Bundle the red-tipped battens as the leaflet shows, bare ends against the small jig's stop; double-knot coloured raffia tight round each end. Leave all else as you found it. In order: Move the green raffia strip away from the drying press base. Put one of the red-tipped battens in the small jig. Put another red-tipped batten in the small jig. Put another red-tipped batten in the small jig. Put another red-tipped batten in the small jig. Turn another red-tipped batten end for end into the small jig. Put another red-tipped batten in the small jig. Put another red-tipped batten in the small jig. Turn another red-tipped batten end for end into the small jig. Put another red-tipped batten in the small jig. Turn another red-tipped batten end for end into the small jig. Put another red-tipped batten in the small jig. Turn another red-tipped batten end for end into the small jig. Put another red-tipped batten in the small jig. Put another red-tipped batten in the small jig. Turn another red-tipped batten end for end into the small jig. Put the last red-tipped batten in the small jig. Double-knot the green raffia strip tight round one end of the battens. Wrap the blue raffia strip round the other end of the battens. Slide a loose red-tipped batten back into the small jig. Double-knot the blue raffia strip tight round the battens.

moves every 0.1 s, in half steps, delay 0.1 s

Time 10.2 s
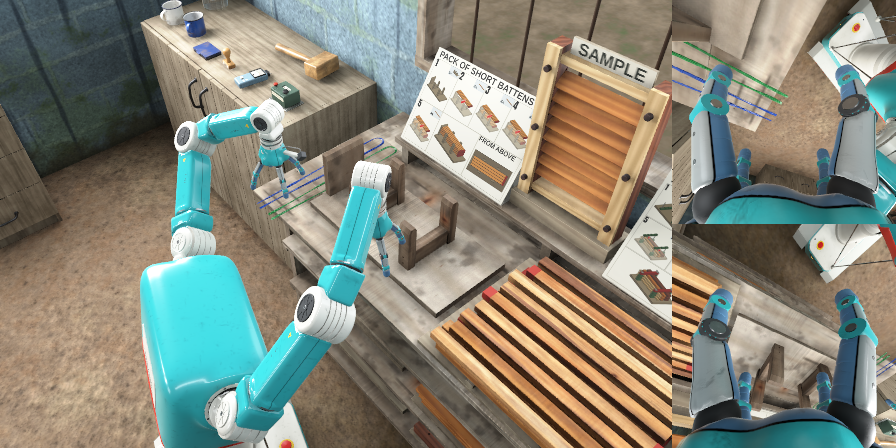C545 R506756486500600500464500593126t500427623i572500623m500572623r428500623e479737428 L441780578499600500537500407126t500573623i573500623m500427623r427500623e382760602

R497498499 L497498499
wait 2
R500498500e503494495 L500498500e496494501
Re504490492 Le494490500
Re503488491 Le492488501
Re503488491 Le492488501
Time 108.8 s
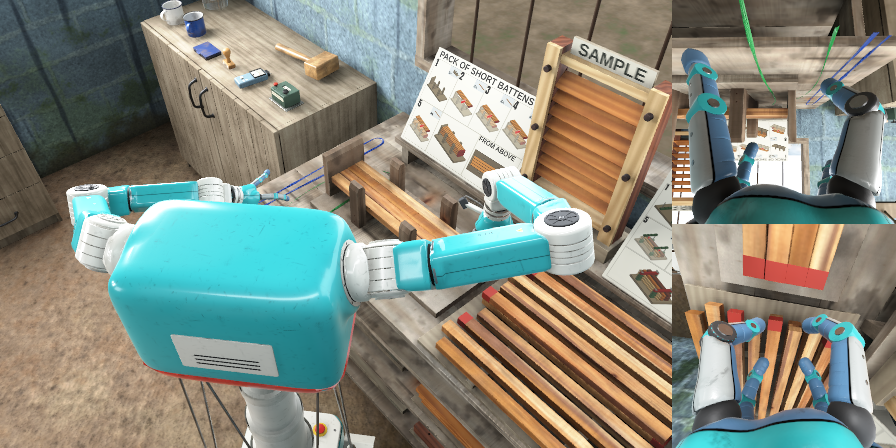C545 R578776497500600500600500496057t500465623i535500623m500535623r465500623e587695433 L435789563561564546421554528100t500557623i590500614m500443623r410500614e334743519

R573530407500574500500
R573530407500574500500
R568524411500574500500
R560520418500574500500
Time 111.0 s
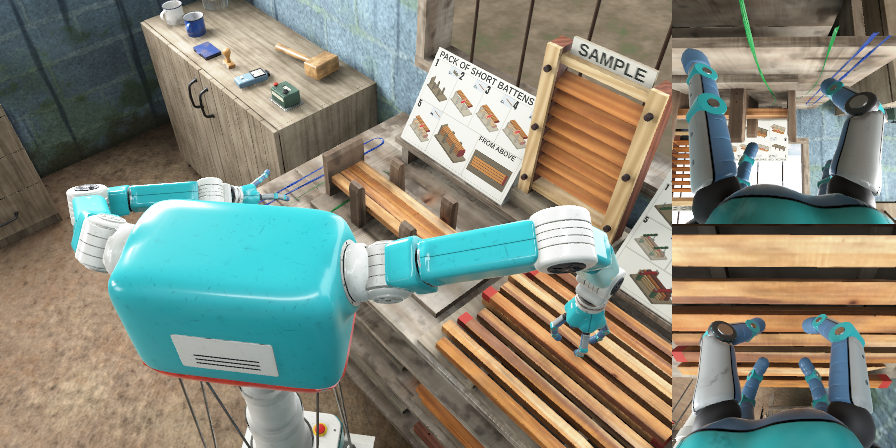C545 R615787444500600500487500401057t500465623i535500623m500535623r465500623e578678417 L435789563561564546421554528100t500557623i590500614m500443623r410500614e334743519

R497568490
R498544494
R496524495
R496516495
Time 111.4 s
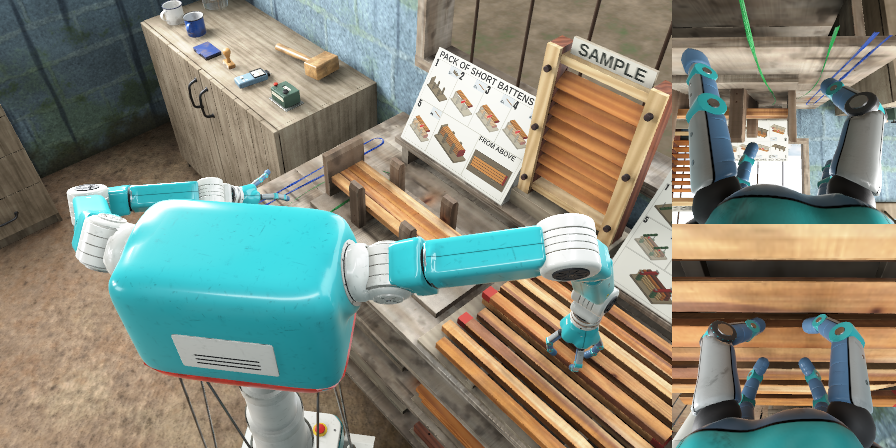C545 R615801442500600500487500401057t500465623i535500623m500535623r465500623e583686420 L436789563561564546421554528100t500557623i590500614m500443623r410500614e334743519

R497512497
R494510496
R497504497t500501500
hold
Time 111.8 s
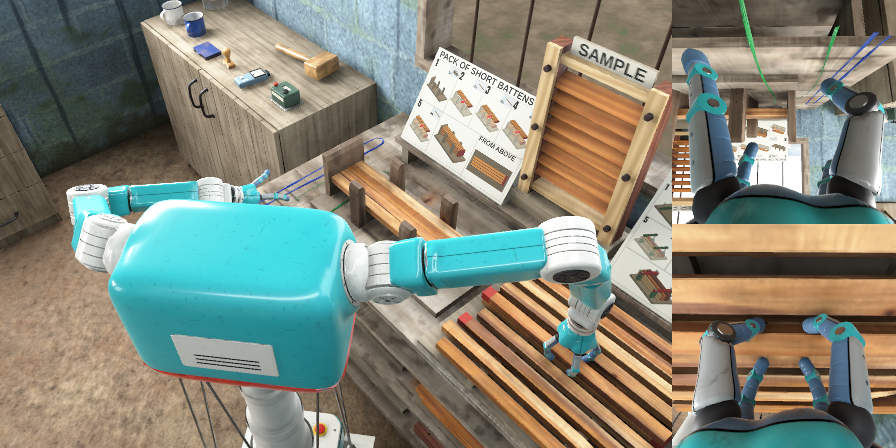C545 R614804442500600500487500401058t500464623i536500623m500535623r465500623e583688421 L436789563561564546421554528100t500557623i590500614m500443623r410500614e334743519

R499498498
hold
Ri495500500m500496501r505500500
Ri488500500m500488500r513500500
Ri497500500
Rt500504499i496500499m500497499r503500499
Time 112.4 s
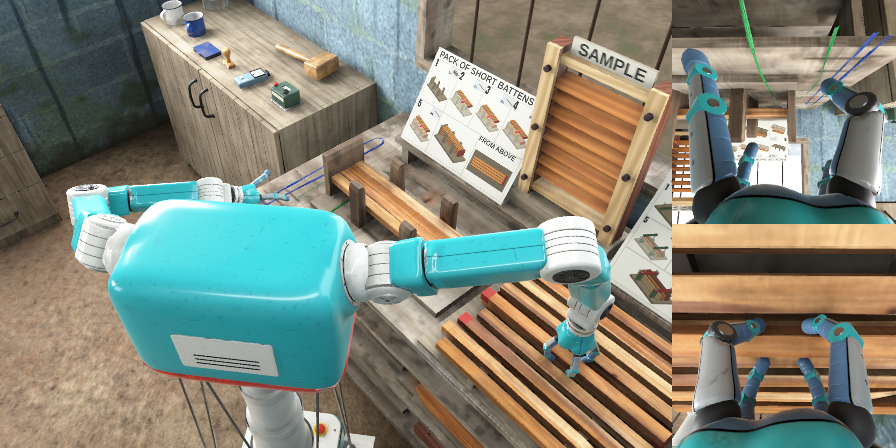C545 R614804441500600500487500401054t500465623i533500624m500532624r469500624e583688421 L435789563561564546421554528100t500557623i590500614m500443623r410500614e334743519

Rt500509497i491500496m500493496r506500496
Rt500514496i483500493m500487493r513500493
Rt500512496i482500493m500485493r515500493
hold
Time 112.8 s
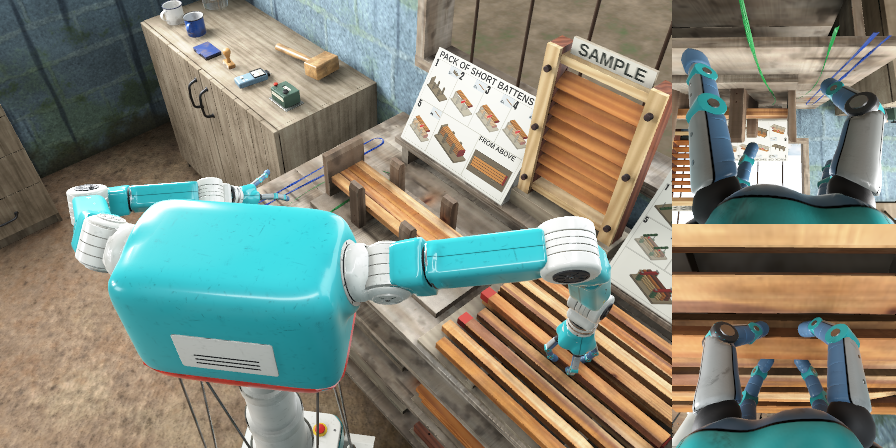C545 R614804441500600500487500401044t500469622i529500623m500527622r474500622e583688421 L435789563561564546421554528100t500557623i590500614m500443623r410500614e334743519

hold
hold
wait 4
R500484500
R498472501
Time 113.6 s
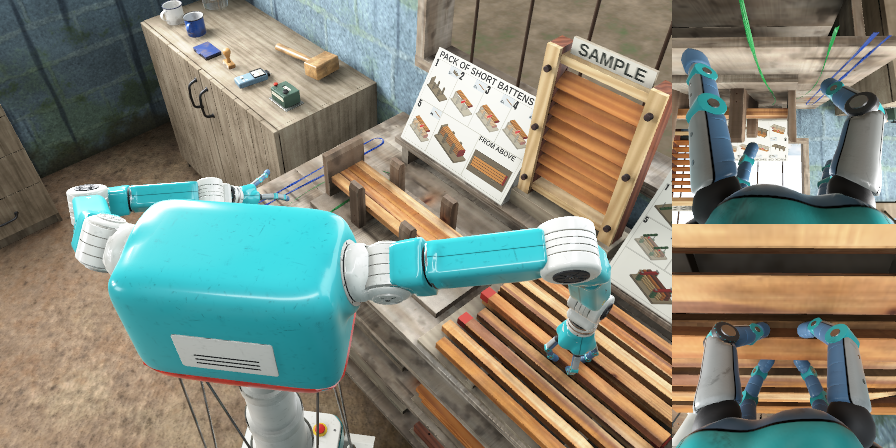C545 R614804441500600500487500401042t500471622i528500622m500526621r475500621e583688421 L436789563561564546421554528100t500557623i590500614m500443623r410500614e334743519

R494458502
R489448506500496500500
R475440519500490500500
R460440532500484500500
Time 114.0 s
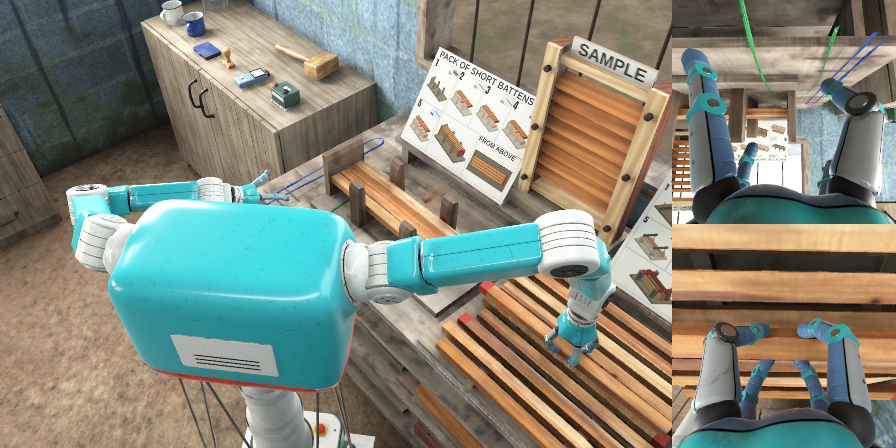C545 R613797442500600500488500401042t500471622i528500622m500526621r475500621e581682419 L436789563561564546421554528100t500557623i590500614m500443623r410500614e334743519

R455446531500472500500i484501494m500487495r513501495
R458456526500458500500
R469470514500450500500i484501494r513501495
R480482504501446502500i484501494m499487495r513501495
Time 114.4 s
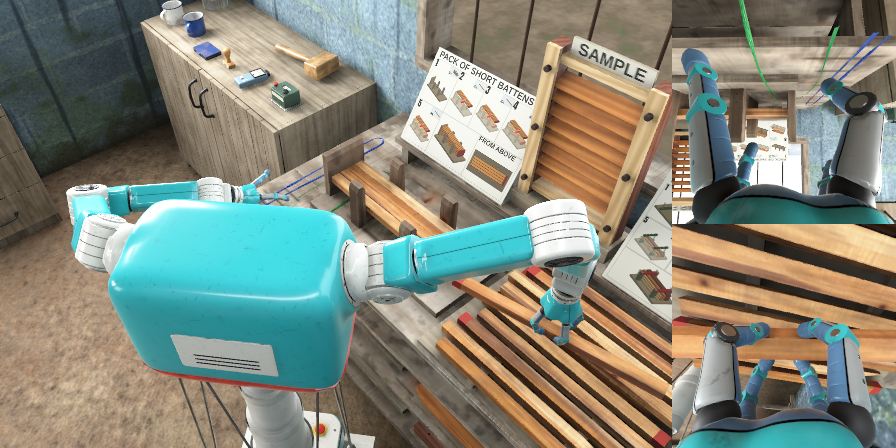C545 R603785449501600500514500401042t500471622i528500622m500526621r475500621e576674417 L435789563561564546421554528100t500557623i590500614m500443623r410500614e334743519

R485486500501444502500i484501494m499487495r513501495
R485486500500444500500i484502494m499487495r513502495
R482484508502444499500i484502494m499487495r513502495
R478482516502446499500i484502494m499487495r513502495e494496487
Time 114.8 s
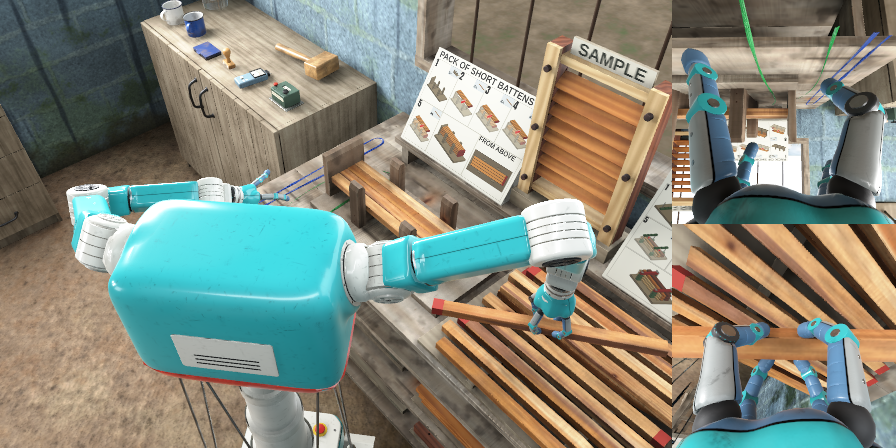C545 R600782450500600500554500416042t500471622i528500622m500526621r475500621e574671415 L436789563561564546421554528100t500557623i590500614m500443623r410500614e334743519

R473478528500446500500i484502494m499487495r513502495e497500490
R469476535500444500500i484502494m499487495r513502495
R467476540500444500500i484502494m499487495r513502495
R467476540500446500500i484502494m499487495r513502495
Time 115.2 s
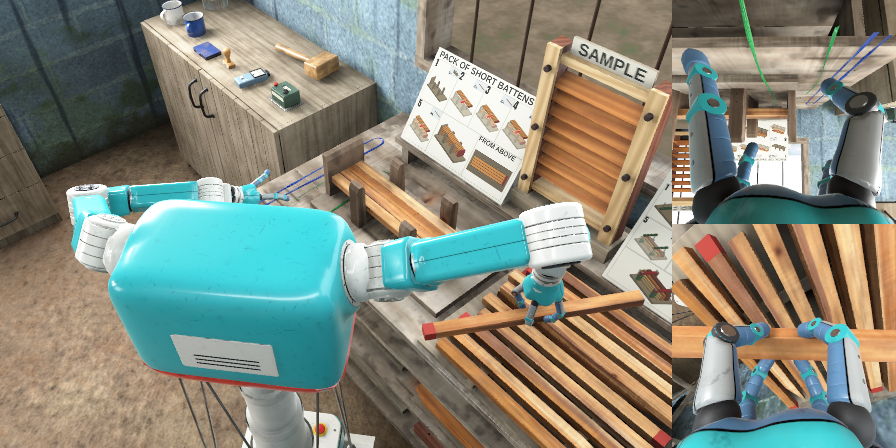C545 R595779456500600500581500441042t500471622i528500622m500526621r475500621e573671413 L436789563561564546421554528100t500557623i590500614m500443623r410500614e334743519

R467478540500446500500i484502494m499487495r513502495
R467478540501444502500i484502494m499487495r513502495
R467476540501444502500i484502493m499487495r513502495
R467476540500446500500i484502493m499487495r513502495
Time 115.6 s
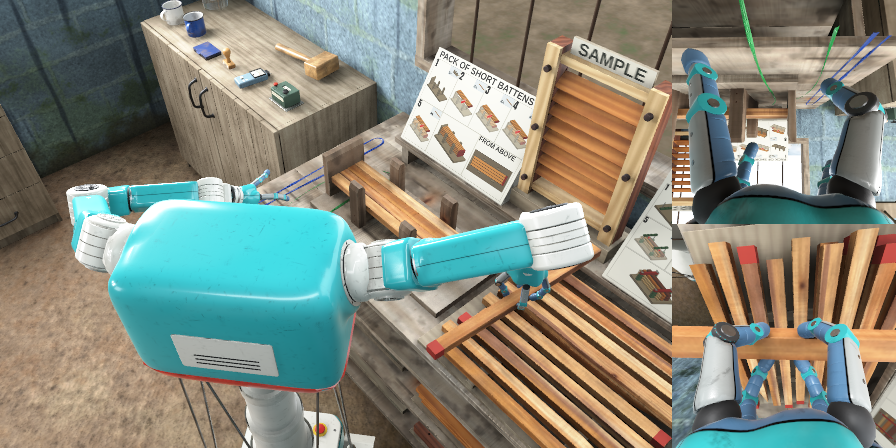C545 R587774466500600500599500485042t500471622i528500622m500526621r475500621e574671414 L435789563561564546421554528100t500557623i590500614m500443623r410500614e334743519

R466478545500446500500i484502493m499487495r513503495
R463482550500446500500i484503494m499487495r513503495
R462486558500444500500i484503494m499487495r513503495
R458492566500444500500i484503494m499487495r513503495
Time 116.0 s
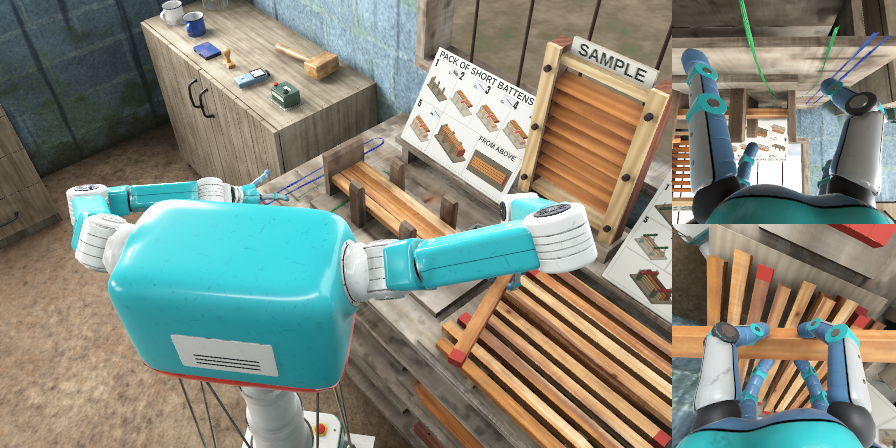C545 R580771475500600500598500521042t500471622i528500622m500526621r475500621e576675416 L435789563561564546421554528100t500557623i590500614m500443623r410500614e334743519

R457492569502446499500i484503494m499487495r513503495
R458492570502446499500i484503494m499487495r513503495
R458492570500444500500i484503494m499487495r513503495
R458492570500444500500i484503494m499487495r513503495
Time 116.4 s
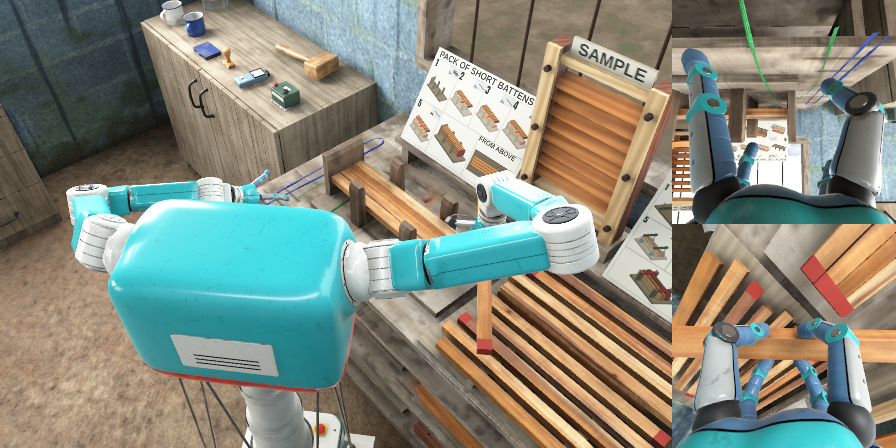C545 R570769492500600500577500563042t500471622i528500622m500526621r475500621e583686426 L435789563561564546421554528100t500557623i590500614m500443623r410500614e334743519

R455494575500446500500i484503494m499487495r513503495
R452494585500450500500i484503494m499487495r513503495
R452494598502460499500i484503494m498487495r513503495e498564599
R452494606502470499500i484503494m498487495r513503495e485556610
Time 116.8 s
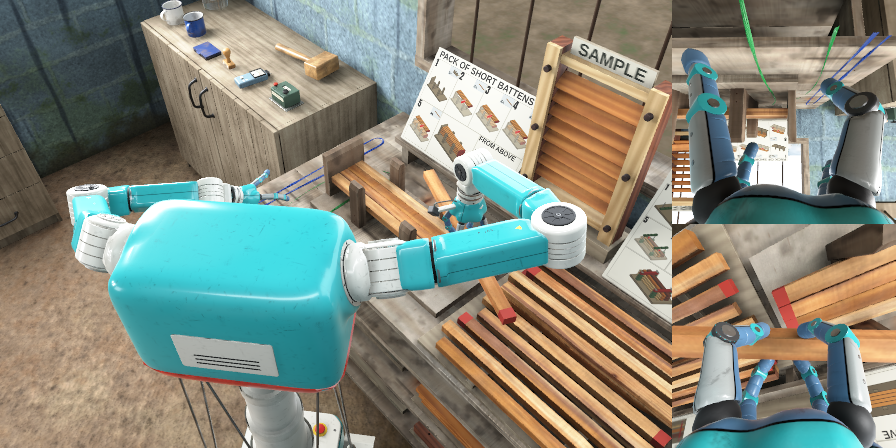C545 R561769511500600500547500588042t500471622i528500622m500526621r475500621e587701442 L435789563561564546421554528100t500557623i590500614m500443623r410500614e334743519

R453494608500474500500i484503494m498487495r513503495e473552612
R451496608500476500500i484503494m498487495r513503495e461542613
R451498608502476499500i484503494m498487495r513503495
R451498608502476499500i484503494m498487495r513503495
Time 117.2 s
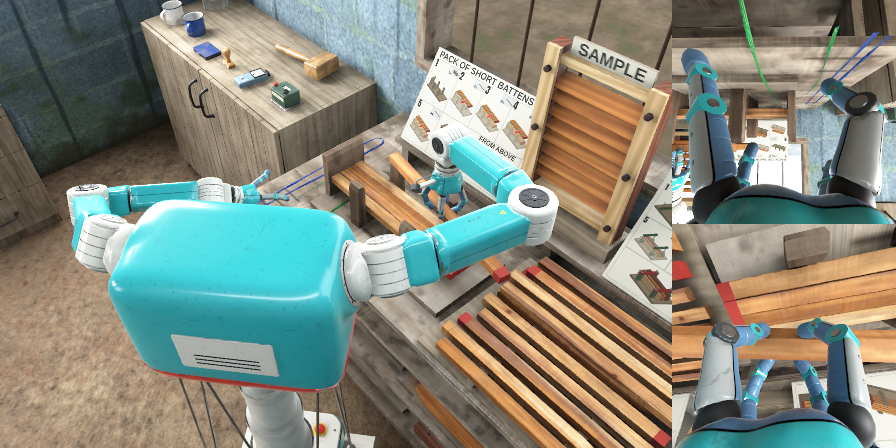C545 R551769535500600500529500596042t500471622i528500622m500526621r475500621e582712466 L436790563561564546421554528100t500557623i590500614m500443623r410500614e334743519

R453508601502478499500i484503494m498487495r513503495
R455526590502482499500i484503494m498487495r513503495
R464548564500490500500i484504494m498486495r513504495
R475560540i484504494m498486495r513504495
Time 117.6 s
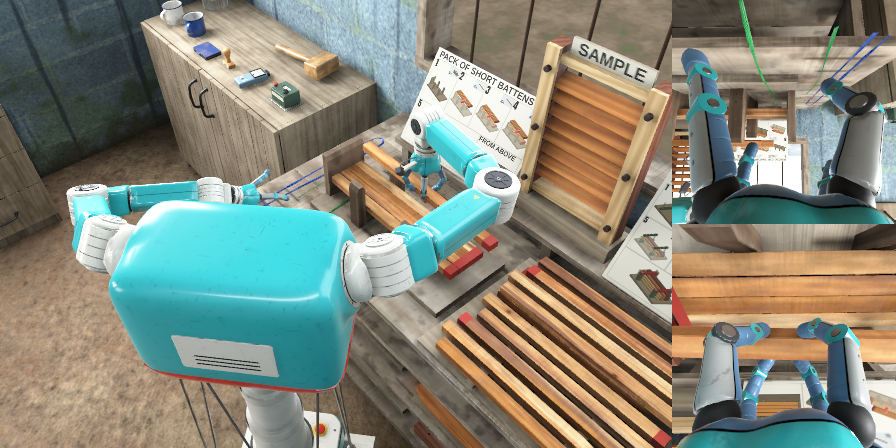C545 R541773556500600500514500599042t500471622i528500622m500526621r475500621e569718487 L435789563561564546421554528100t500557623i590500614m500443623r410500614e334743520

R485554519502500499500i485504494m498486495r513504495
R490536509i485504495m498486495r513504495
R495516504i485504495m498486495r513504495
Ri485504495m498486495r513504495
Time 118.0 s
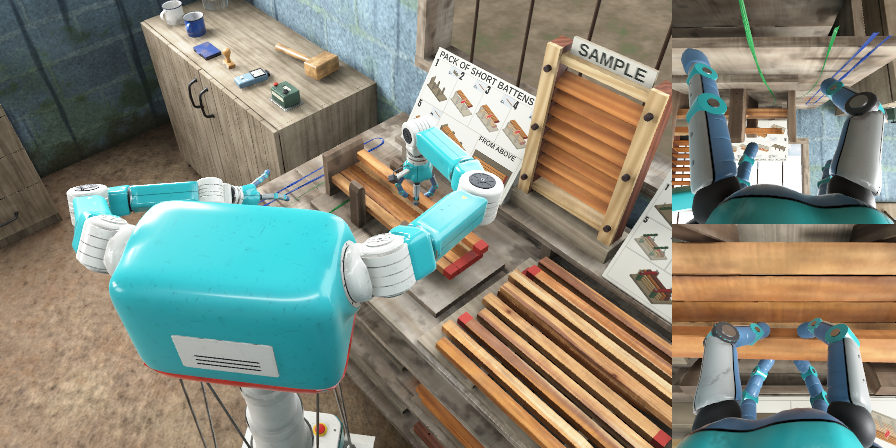C545 R538784561500600500513500599042t500471622i528500622m500526621r475500621e562724493 L435789563561564546421554528100t500557623i590500614m500443623r410500614e334743520

Ri484504494m498486495r513504495
R499496498i484504494m498486495r513504495
R499500503i484504494m498486495r513504495
R495516516i484504494m498486495r513504495
R492530528500498500500i484504494m498486495r513504495
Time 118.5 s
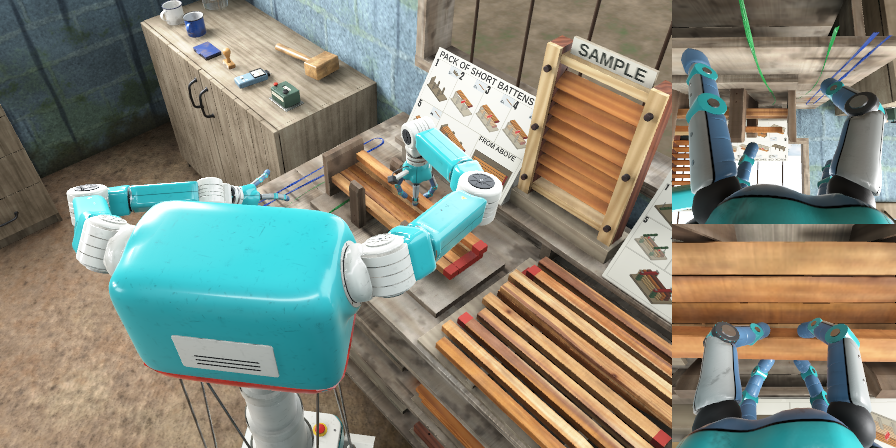C545 R538785561500600500513500599042t500471622i528500622m500526622r475500621e562725494 L436789563561564546421554528100t500557623i590500614m500443623r410500614e334743520

R493528525i484504494m498486495r513504495
R499516515i484504494m498486495r513504495
R502508506i484504494m498486495r513504495
R501504502i485504494m498486495r513504495
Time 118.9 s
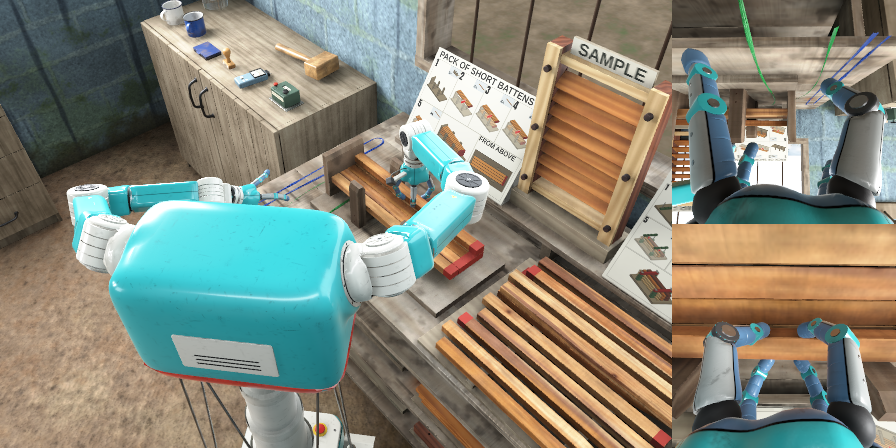C545 R537791567500600499512500599042t500471622i528500622m500525622r475500622e556728498 L435789563561564546421554528100t500557623i590500614m500443623r410500614e334743520

Ri485504494m498486495r513504495
Ri485504495m498486495r513504495
R501500502i485504495m498486495r513504495
Ri485504495m498486495r513504495
Rt500507497i488503496m498489496r510503496
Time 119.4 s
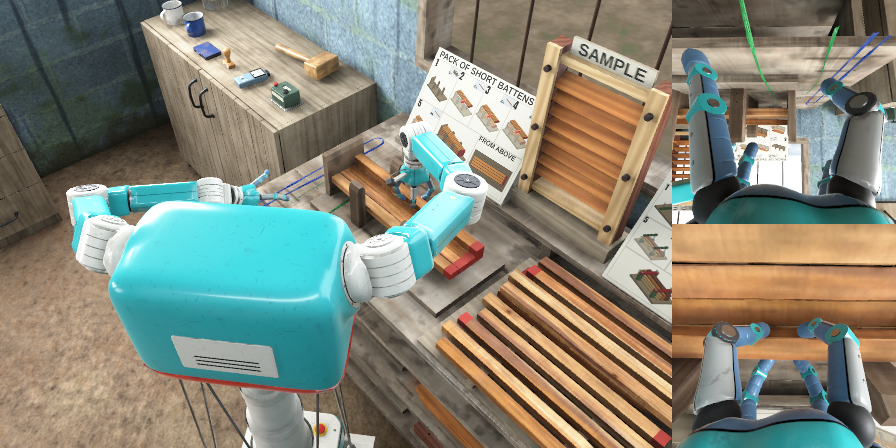C545 R537792567500600500512500599041t500471622i528500622m500525622r475500621e555729498 L435789563561564546421554528100t500557623i590500614m500443623r410500614e334743520

Rt500502499i496501499m499496499r503501499
Rt500499500i501500500m500501500r499500500
Rt500498500i502500500m500502500r498500500
Rm500502500r498500500
hold
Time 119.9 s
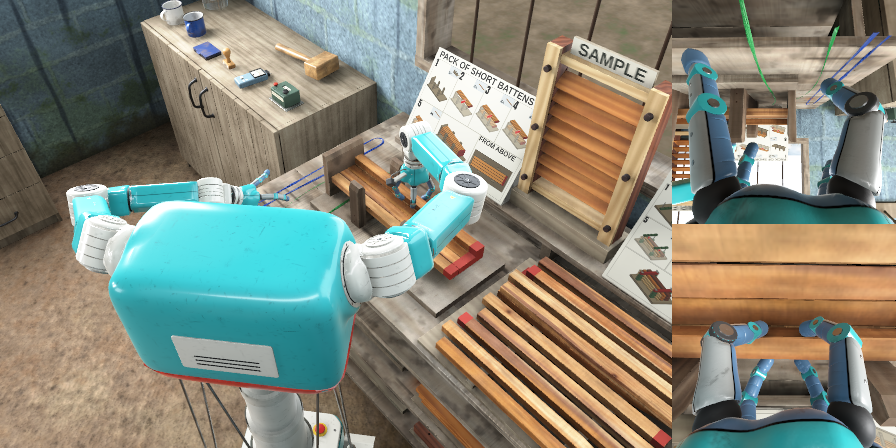C545 R537792567500600500512500599045t500468622i531500622m500527622r473500622e555729498 L435789563561564546421554528100t500557623i590500614m500443623r410500614e334743520

R502498499
hold
hold
R501484497t500499500i500500499m500502500r499500500
R503468497
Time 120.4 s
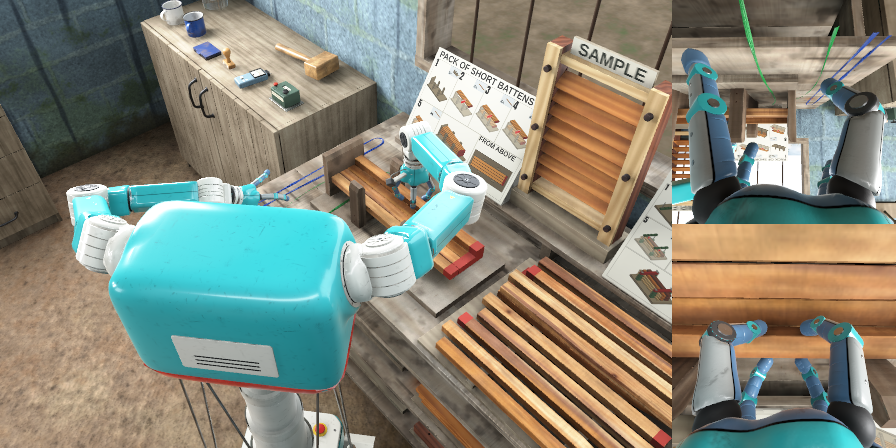C545 R537792567500600500512500599047t500467622i532500622m500528622r472500622e555729498 L435789563561564546421554528100t500557623i590500614m500443623r410500614e334743520

R503450495r499500500
R503438491i501500500m500504500r496500500e515466495
R507426477t500500501i502500501m500505501r495500501e529460484
R515424455500502500500t500499501i503500501r495500501e546460468
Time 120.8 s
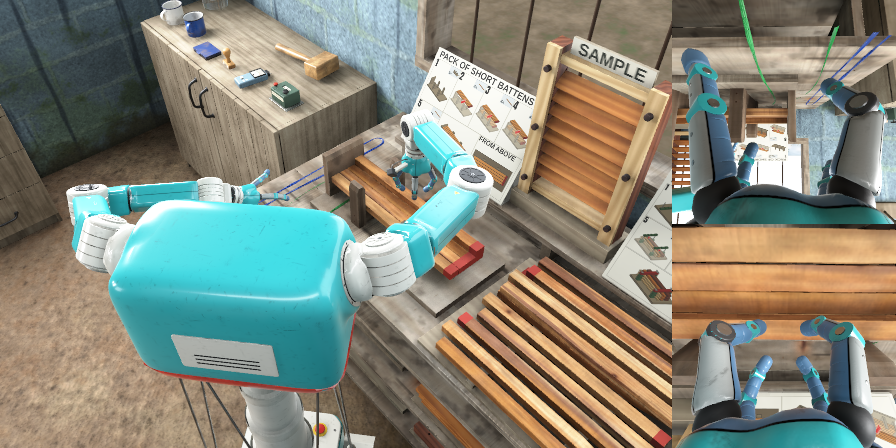C545 R538781566500600500512500599051t500466622i532500621m500531622r470500622e558724497 L435789563561564546421554528100t500557623i590500614m500443623r410500614e334743519

R527440422i502500501m500503501r496500501
R540458395i502500501
R555478384
R566490384m500501500
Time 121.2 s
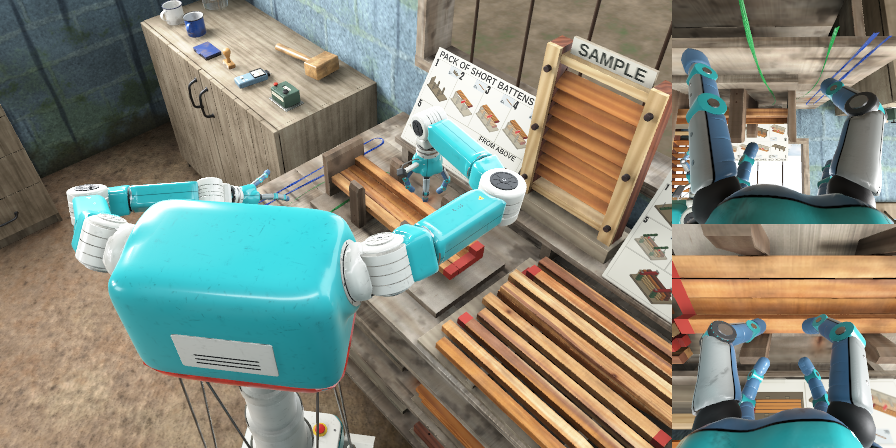C545 R544770548501600501513499599055t500465623i535500623m500534623r466500623e571717485 L436789563561564546421554528100t500557623i590500614m500443623r410500614e334743519

R571498387
R573500388
R574504392
R578510395
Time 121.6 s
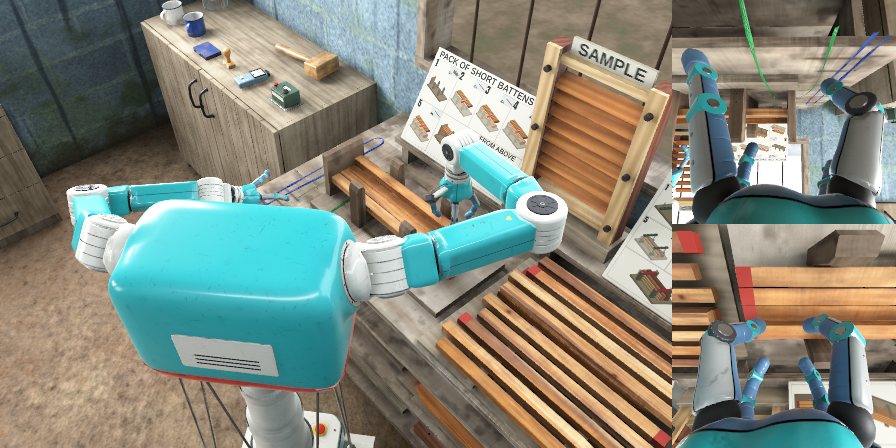C545 R560770524501600501513499599056t500465623i535500623m500535623r465500623e585710460 L436789563561564546421554528100t500557623i590500614m500443623r410500614e334743519

R581520400
R585526405
R586530407
R588530407
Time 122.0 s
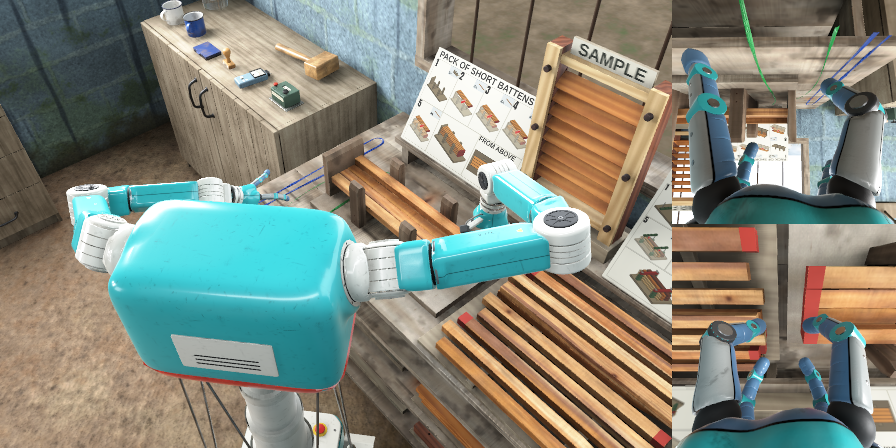C545 R577775502501600500513500599056t500465623i535500623m500535623r465500623e587698436 L435789563561564546421554528100t500557623i590500614m500443623r410500614e334743519

R588530407
R588530407
R586530407
R586526407500500500500
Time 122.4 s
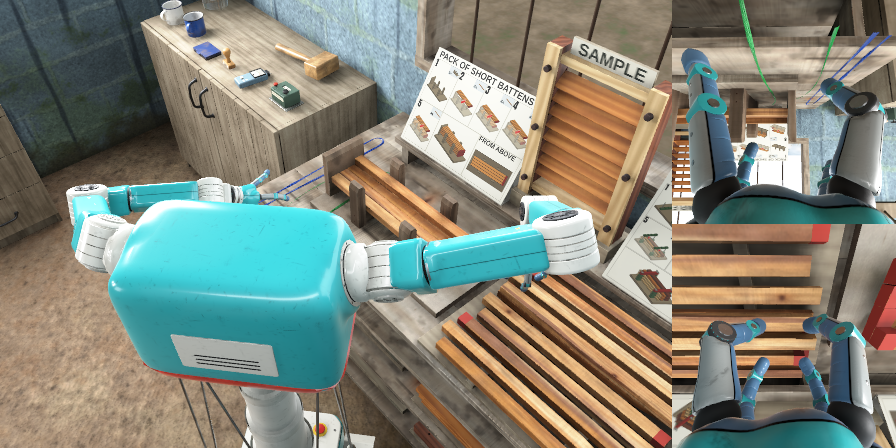C545 R596782481501600500513500599056t500465623i535500623m500535623r465500623e583687425 L435789563561564546421554528100t500557623i590500614m500443623r410500614e334743519

R587520405
R588516402500500500500
R589512404
R583508412
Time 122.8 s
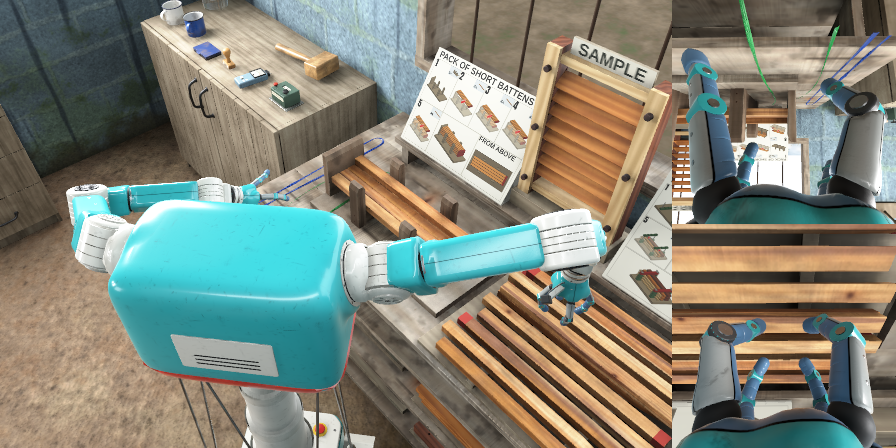C545 R615786460500600500513500599056t500465623i535500623m500535623r465500623e581682421 L435789563561564546421554528100t500557623i590500614m500443623r410500614e334743519

R552502447
R517498482
hold
hold
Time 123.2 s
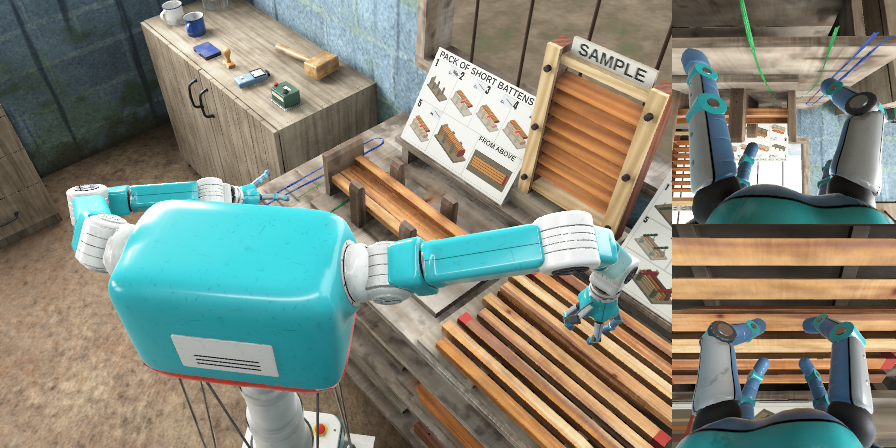C545 R624787450500600500513500599056t500465623i535500623m500535623r465500623e581683421 L435789563561564546421554528100t500557623i590500614m500443623r410500614e334743519

hold
hold
R498500501
hold
hold
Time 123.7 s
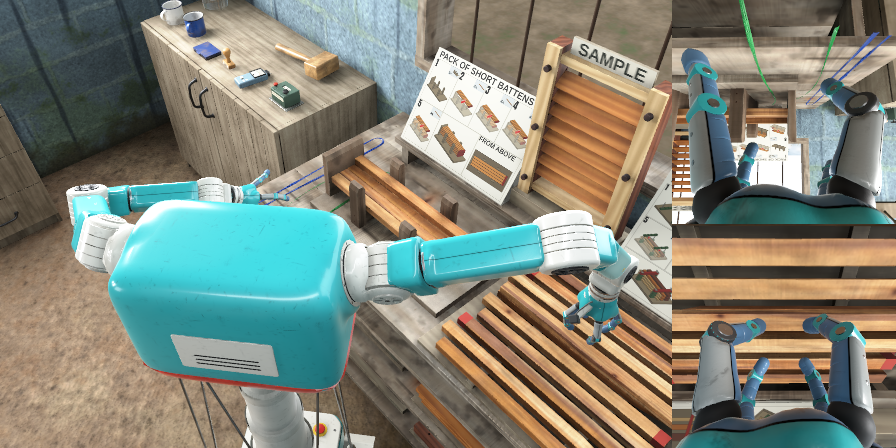C545 R624787450500600500513500599056t500465623i535500623m500535623r465500623e581683421 L435789563561564546421554528100t500557623i590500614m500443623r410500614e334743519

hold
R512538484
R521574472
R516570478
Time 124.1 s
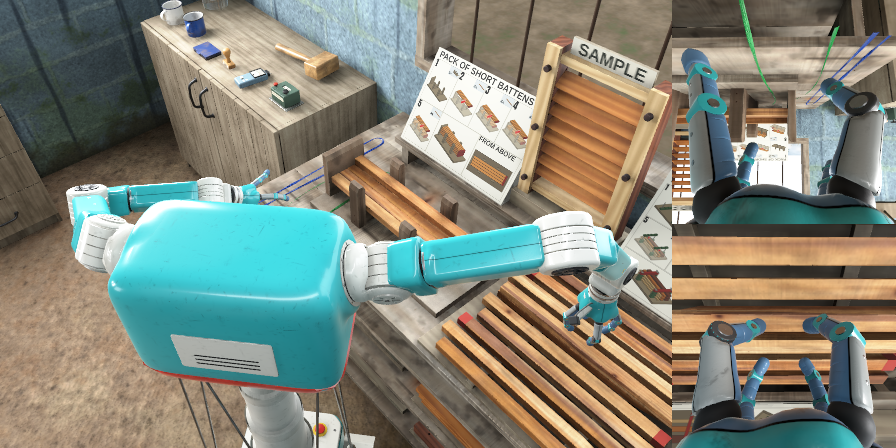C545 R624788450501600500513500599056t500465623i535500623m500535623r465500623e582685421 L435789563561564546421554528100t500557623i590500614m500443623r410500614e334743519

R505544490
R497524497
R494514496
R496512495
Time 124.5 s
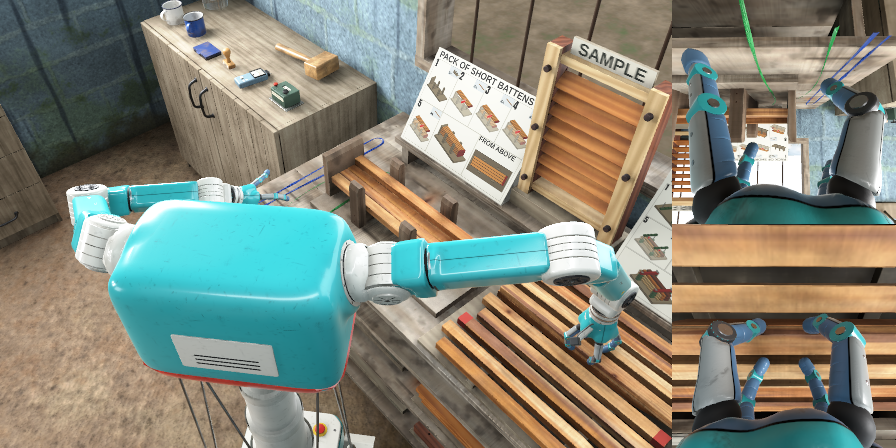C545 R626802446500600500513500599056t500465623i535500623m500535623r465500623e585694423 L435789563561564546421554528100t500557623i590500614m500443623r410500614e334743519

R494510496
hold
R497500497
hold
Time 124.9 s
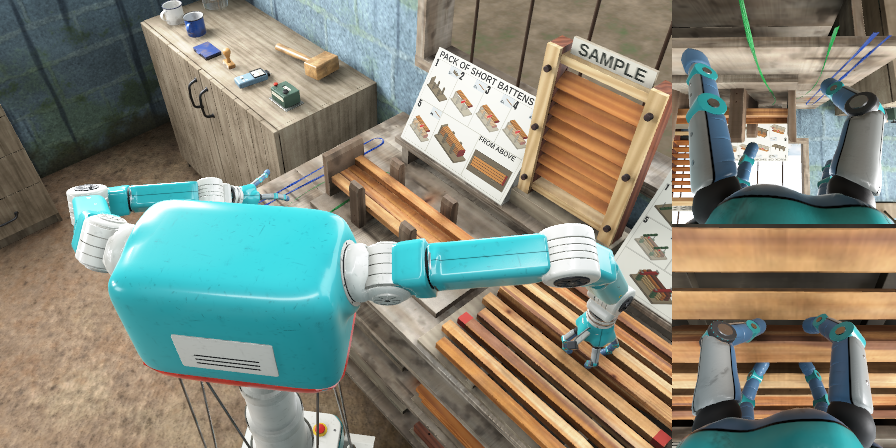C545 R626804446500600500513500599057t500465623i535500623m500535623r465500623e586695424 L435789563561564546421554528100t500557623i590500614m500443623r410500614e334743519

hold
Rt500503500i496500500m500501500r499500500
Rt500511500i488500500
Rt500511500i488500500
Rt500504500i497500500m500498500r502500500
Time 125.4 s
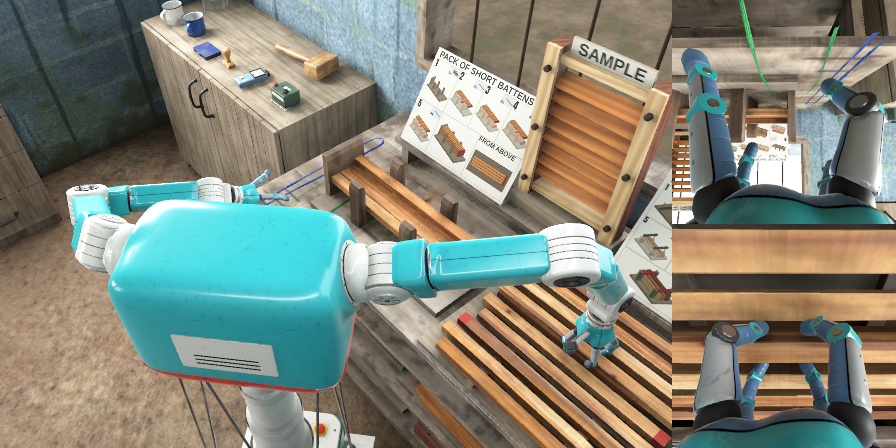C545 R626804446500600500513500599051t500472623i530500623m500536623r464500623e586695424 L435789563561564546421554528100t500557623i590500614m500443623r410500614e334743519

Rt500499499i498500498m500492499r508500499
Rt500502498i493500496m500485497r515500497
Rt500508495i485500493m500479493r521500493
Rt500509496m500484494r516500494
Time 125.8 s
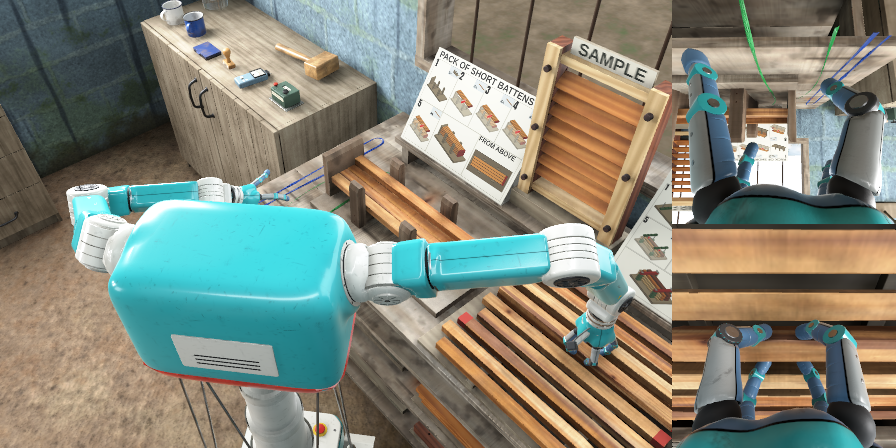C545 R626805446500600500513500599044t500474622i525500622m500530622r470500622e586695424 L435789563561564546421554528100t500557623i590500614m500443623r410500614e334743519

Rm500486495r514500495
Rr513500496
hold
Ri487499495m501487496r513499496
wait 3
Ri487499495m501486495r513499495
R502496499i487499495m501486495r513499495
Ri487499495m502486495r513498495
R500496500i487498494m502486495r513498495
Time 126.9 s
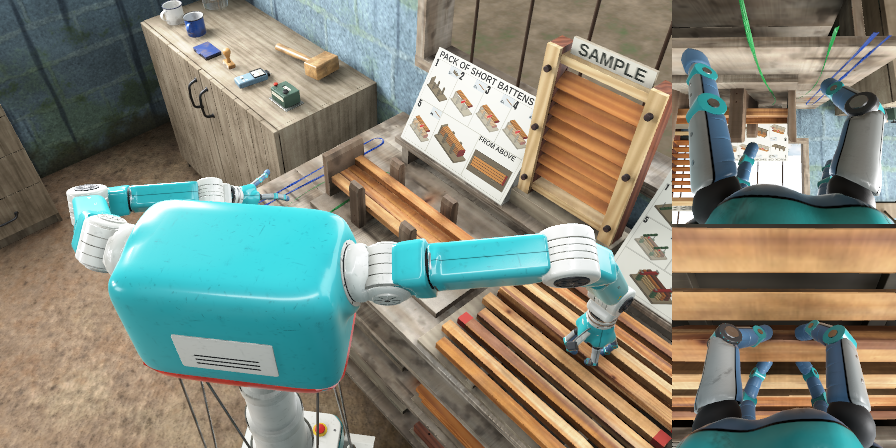C545 R626805446500600500513500599042t500474621i525500621m500529622r471500622e586695424 L435789563561564546421554528100t500557623i590500614m500443623r410500614e334743519

Ri487498494m502486495r513498495
Ri487498494m502486495r513498495
R497490499i487498495m502486495r513498495
R497480499i487498495m502486495r513498495
R497466499i487498495m502486495r513498495
R494456500i487497495m503486495r513497495
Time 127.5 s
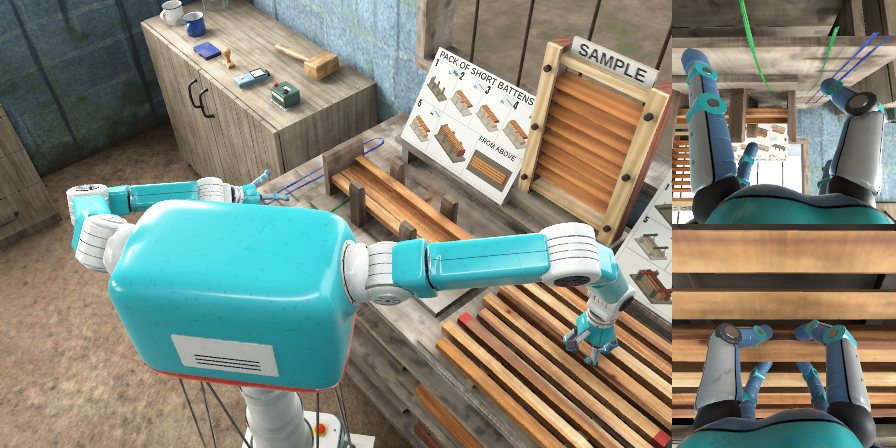C545 R626803446500600500513500599042t500474621i525500621m500529622r471500622e585693423 L436789563561564546421554528100t500557623i590500614m500443623r410500614e334743519

R478448503i487497495m503486495r513497495
R457444510i487497495m503486495r513497495
R439444520i487497495m503486495r513497496
R428444530i487497495m503487495r513497496e472448479
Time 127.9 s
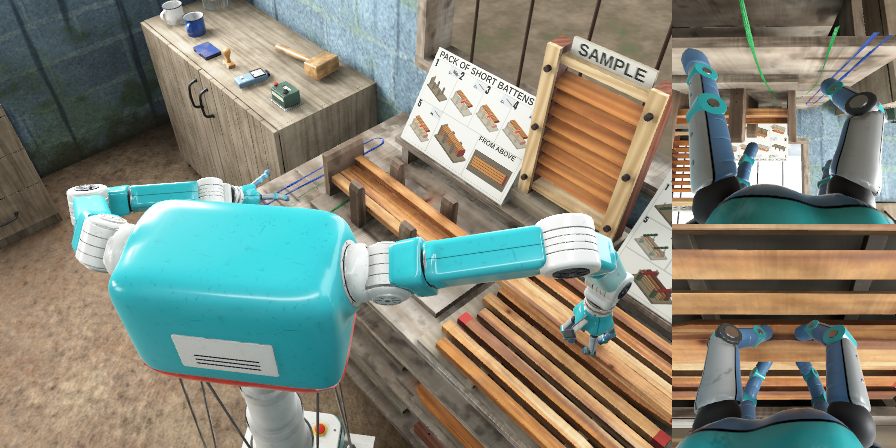C545 R621793447501600500513500599042t500474621i525500621m500529622r471500622e582684421 L436789563561564546421554528100t500557623i590500614m500443623r410500614e334743519

R427444549i487497495m503487495r513497496
R433448574i487497495m503487496r513497496
R437452583i487497495m503487496r513497496
R433454585i487497495m503487496r513497496
